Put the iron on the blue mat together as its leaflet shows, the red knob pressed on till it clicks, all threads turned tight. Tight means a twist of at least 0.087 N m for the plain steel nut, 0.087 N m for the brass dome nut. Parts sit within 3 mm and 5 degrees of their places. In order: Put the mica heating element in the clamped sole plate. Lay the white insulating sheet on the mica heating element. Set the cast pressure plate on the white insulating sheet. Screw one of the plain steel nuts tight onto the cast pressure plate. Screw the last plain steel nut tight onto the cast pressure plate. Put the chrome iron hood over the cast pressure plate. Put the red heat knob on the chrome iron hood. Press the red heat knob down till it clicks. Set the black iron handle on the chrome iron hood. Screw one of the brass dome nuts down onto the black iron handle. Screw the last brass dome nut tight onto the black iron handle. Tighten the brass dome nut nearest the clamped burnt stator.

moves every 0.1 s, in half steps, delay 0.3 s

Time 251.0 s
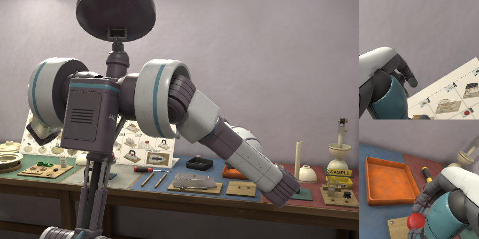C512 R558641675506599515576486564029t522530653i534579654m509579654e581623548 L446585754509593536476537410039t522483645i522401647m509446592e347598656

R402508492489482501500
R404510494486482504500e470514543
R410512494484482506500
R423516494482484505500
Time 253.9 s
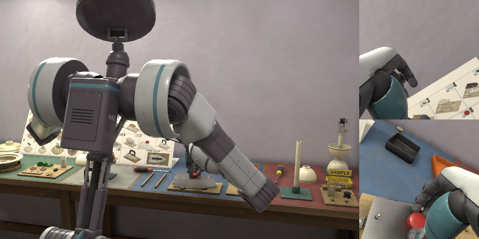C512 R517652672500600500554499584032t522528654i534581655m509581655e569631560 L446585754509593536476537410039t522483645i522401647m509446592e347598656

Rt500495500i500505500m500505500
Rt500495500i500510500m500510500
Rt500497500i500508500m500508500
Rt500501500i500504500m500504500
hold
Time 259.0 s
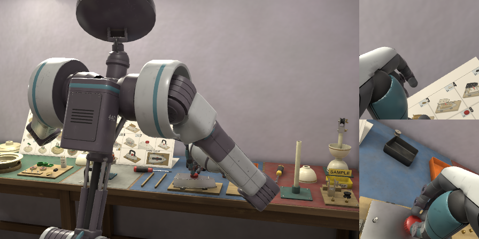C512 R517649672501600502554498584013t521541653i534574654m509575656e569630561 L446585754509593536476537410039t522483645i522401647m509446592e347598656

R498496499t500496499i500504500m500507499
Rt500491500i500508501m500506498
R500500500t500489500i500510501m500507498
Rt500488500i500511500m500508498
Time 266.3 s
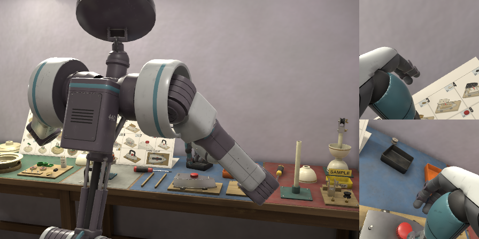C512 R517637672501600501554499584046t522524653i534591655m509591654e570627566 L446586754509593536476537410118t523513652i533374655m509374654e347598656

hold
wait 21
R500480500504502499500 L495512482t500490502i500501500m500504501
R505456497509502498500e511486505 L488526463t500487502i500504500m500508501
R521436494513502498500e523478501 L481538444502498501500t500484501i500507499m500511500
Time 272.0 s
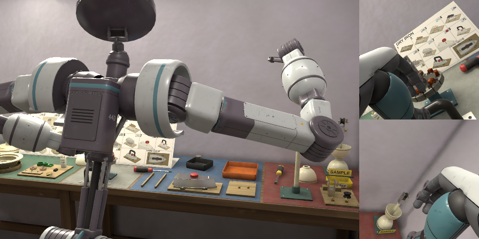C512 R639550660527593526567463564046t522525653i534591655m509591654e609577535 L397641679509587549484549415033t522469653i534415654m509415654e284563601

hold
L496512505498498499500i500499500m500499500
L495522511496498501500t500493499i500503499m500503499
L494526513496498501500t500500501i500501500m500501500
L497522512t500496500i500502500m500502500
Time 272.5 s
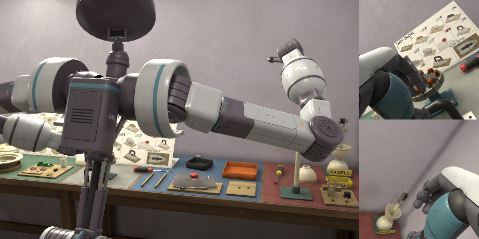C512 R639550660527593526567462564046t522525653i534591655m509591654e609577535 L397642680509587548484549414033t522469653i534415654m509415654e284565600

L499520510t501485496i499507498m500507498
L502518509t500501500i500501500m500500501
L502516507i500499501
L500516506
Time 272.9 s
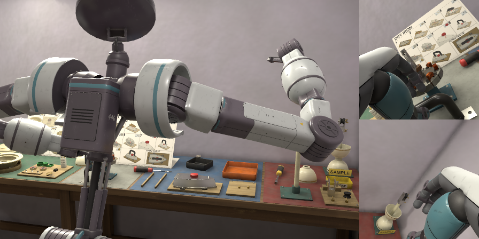C512 R639550660527593526567462564046t522525653i534591655m509591654e609577535 L396647682508588547485547413025t522463652i533418654m509418654e285572597

L500516508
L502514509
L501508504
hold
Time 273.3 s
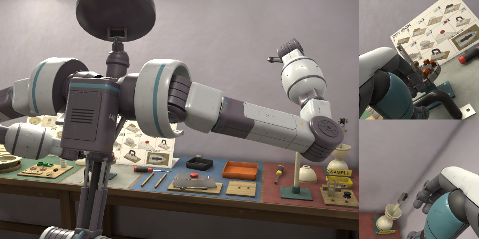C512 R639550660527593526567462564046t522525653i534591655m509591654e609577535 L396650684508588547485547413029t521467653i533417655m509417655e286578595

L500502500
hold
Lt500498500i500502500m500502500
Lt500497499m500502499
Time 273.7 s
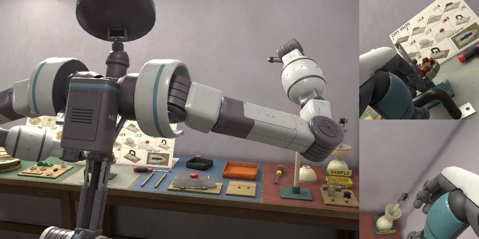C512 R639550660527593526567462564046t522525653i534591655m509591654e609577535 L397651685508588547485547413030t521467653i533417655m509417655e286579594

L499504502t501488498i500506499m500506498
L499506502t502480495i499510497m500510496
L499506502t502481495i499510497
R500500500 L501504504t502480493i498511496m499510496
Lt502478492i498511496m499511496
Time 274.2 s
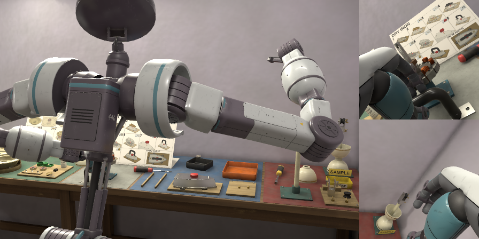C512 R639550660527593526567462564046t522525653i534591655m509591654e609577535 L397652685508588547485548413021t522461652i533420654m509420653e286580594

L501502504t502477492i498512496m499512496
hold
hold
hold
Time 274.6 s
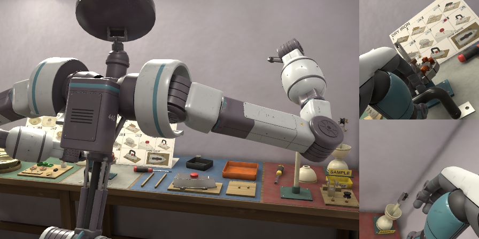C512 R639550660527593526567462564046t522525653i534591655m509591654e609577534 L397652685508588547485548414017t522459652i533422654m509422653e286580594

L504486501e498482514
Re503494497 L509468497
L525458495
L539458495
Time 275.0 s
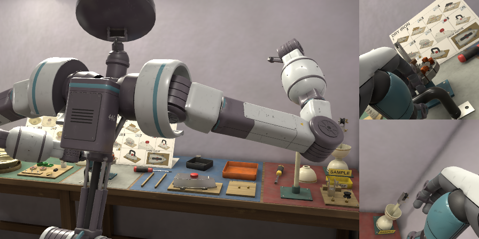C512 R639550660527593526567462564046t522525653i534591655m509591654e609577534 L397652685508588547485548413017t522460652i533422654m509422653e286579595

L557462506
L567468520500502500500
L581470524
L589468522e571604536
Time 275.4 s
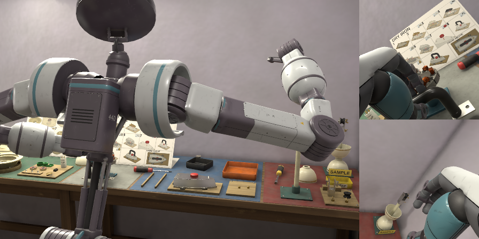C512 R639550660527593526567462564046t522525653i534591655m509591654e610576534 L405642685508588547485547413017t522460652i533422654m509422653e289585597

L598466514500504500500e581600543
L600466507e589596543
L600474494501502498500e594592540
L598474487502502499500e599582540
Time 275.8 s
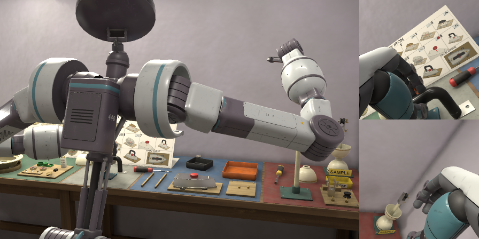C512 R639550660527593526567462564046t522525653i534591655m509591654e610576534 L424635689509588546483547414017t522460652i533422654m509422653e304608604

L596478478501504498500e600576534
L596480470e604568531
L595486461500502500500e604562522
L593490454502502501500e604556516
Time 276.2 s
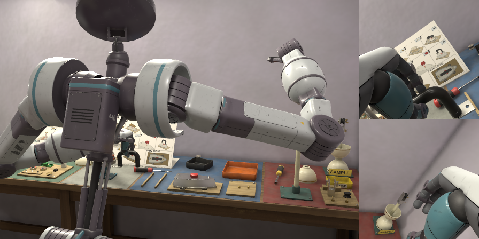C512 R639550660527593526567462564046t522525653i534591655m509591654e610576534 L445630686510588546481547414017t522460652i533422654m509422653e325627612

L594496457500504500500e605550512
L596498470e608544515
L601498482500502500500e611536518
L603502485500502500500e610530516
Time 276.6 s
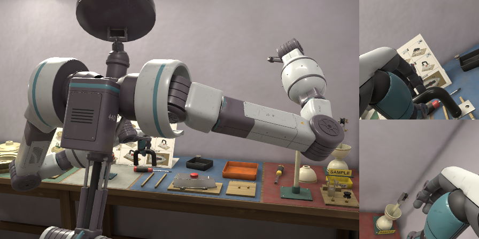C512 R639550660527593526567462564046t522525653i534591655m509591654e610576534 L463628678510588547480548415017t522460652i533422654m509422653e348640616

L602502486e607522513
L600500486501502498500t501476492i499512497e603516510
L600500486e598512508
L598504485500504500500e594508505
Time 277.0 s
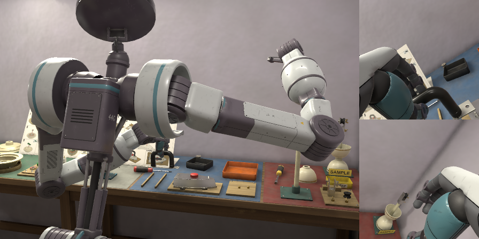C512 R639550660527593526567462564046t522525653i534591655m509591654e610576534 L485628674511588546479548415017t522460652i533422654m509422653e373646619

L586506486e579506501
L567516486e558504494
L548522491e538504492
L535524494e521504492
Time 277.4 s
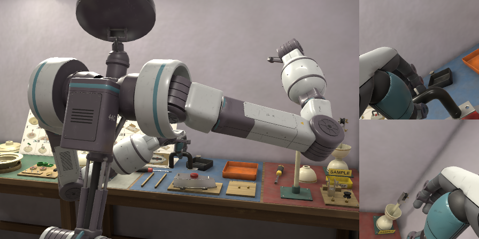C512 R639550660527593526567462564046t522525653i534591655m509591654e610576534 L506628671511588546478548415017t522460652i533422654m509422653e393648620

L521520494
hold
hold
hold
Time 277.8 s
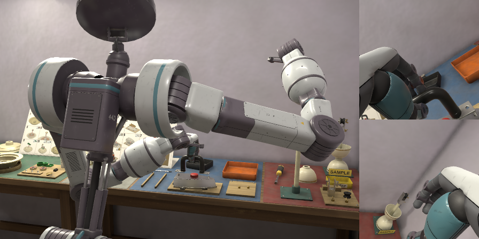C512 R639550660527593526567462564046t522525653i534591655m509591654e610576534 L516633669512588546478548415017t522460652i533422654m509422653e399649619

L499502502
L501504504498498501500
L501506504
L501506502498498501500
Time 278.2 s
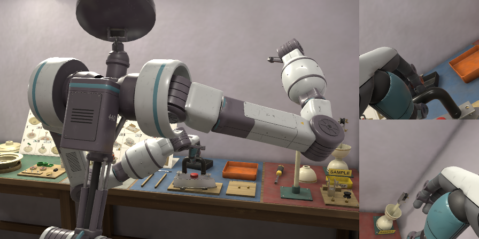C512 R639550660527593526567462564046t522525653i534591655m509591654e610576534 L517634669512588546478548415017t522460652i533422654m509422653e399649618

L500508500
L500508500
L498510499
L498508499
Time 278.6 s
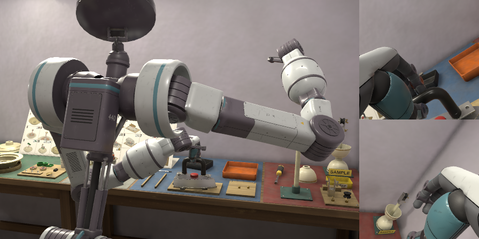C512 R639550660527593526567462564046t522525653i534591655m509591654e610576534 L517635669510589545478546414017t522460652i533422654m509422653e400649618

L500508500
L500508500
L500508500
L500506500
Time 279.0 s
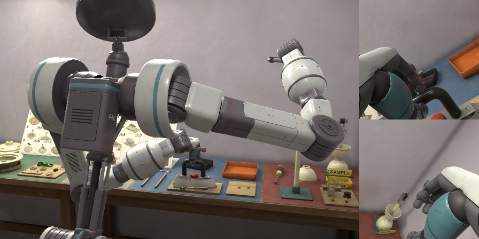C512 R639550660527593526567462564046t522525653i534591655m509591654e610576534 L517637669510589545478546414017t522460652i533422654m509422653e399650617

L500500500
hold
hold
hold
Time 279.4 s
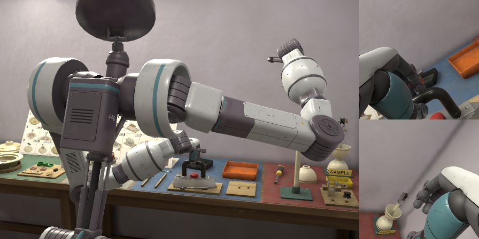C512 R639550660527593526567462564046t522525653i534591655m509591654e610576534 L517637669510589545478546414017t522459652i533422654m509422653e399650617

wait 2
Lt500483494i499508498m500508497
Lt500495498i500502499m500502499
Lt500501500i500499500m500499500
hold
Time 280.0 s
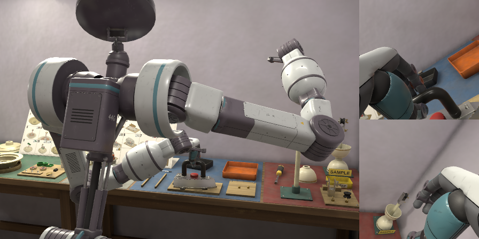C512 R639550660527593526567462564046t522525653i534591655m509591654e610576534 L517637669510589545478546414017t522460652i533422654m509422653e399650617

Li500499500m500499500
Lt500501500i500499500
Lt500503500i500497500m500497500
Lt500509500i500492500m500492500
Lt500510500m500491500
Lm500494500
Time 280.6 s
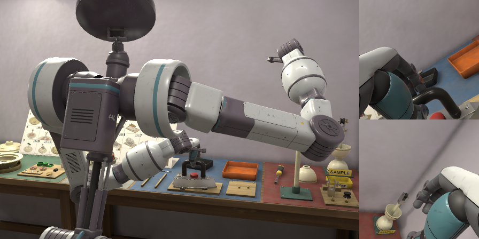C512 R639550660527593526567462564046t522525653i534591655m509591654e610576534 L517637669510589545478546414023t522463652i533419654m509419654e399650617

Lt500503501m500498501
Lt500501501
L501496498
L499478489
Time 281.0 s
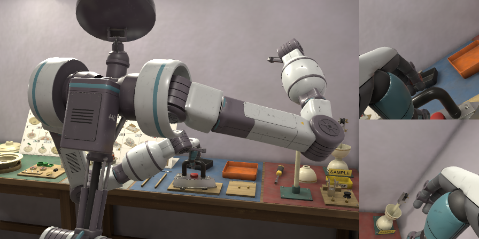C512 R639550660527593526567462564046t522525653i534591655m509591654e610576534 L517637669510589545478546414040t521472653i533412654m509411654e399650617

L496460480
L495454475
L496458478e517494507
R500500500 L499476489
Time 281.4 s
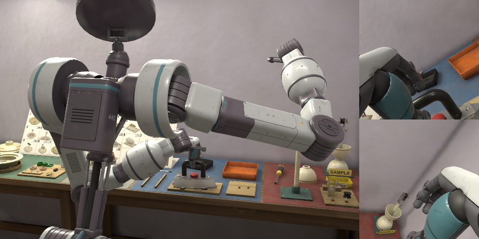C512 R639550660527593526567462564046t522525653i534591655m509591654e610576534 L516633667511589545478546414040t521472653i533412654m509411655e401650617

hold
L500502500
hold
Li500499500
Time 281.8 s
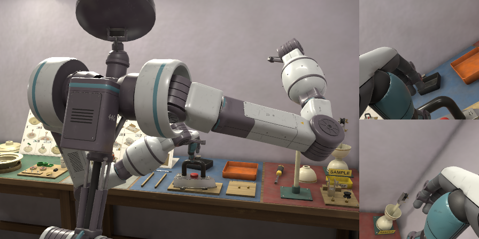C512 R639550660527593526567462564046t522525653i534591655m509591654e610576534 L516627664510589545478546414040t521472653i533412654m509411655e403649618

Lt500505501i499493502m499506496
Lt500518502i496479503m498521482
Lt500532500i495467500m499533458
Lt500535498i491468497m500525453
Lt500526497i492478496m501513459
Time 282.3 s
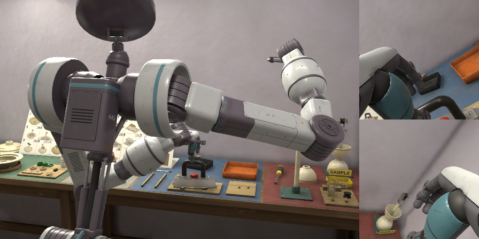C512 R639550660527593526567462564046t522525653i534591655m509591654e610576534 L516627664510589545478546414043t521475654i533408656m508415652e403649618

Lm501504481
Li497498499m501503492
Lm500500495
L504500501t500498501i499502501m500499496
